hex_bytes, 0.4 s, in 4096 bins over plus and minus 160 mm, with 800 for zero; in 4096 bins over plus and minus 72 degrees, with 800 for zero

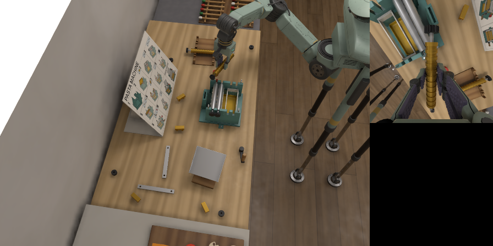R 153 1206 1084, 0 100 0, -81 0 59, 24. Base. Camera 1387, -2 85 53, 100 2 0

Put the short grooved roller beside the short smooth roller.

B2F497887808800620FF9800800800
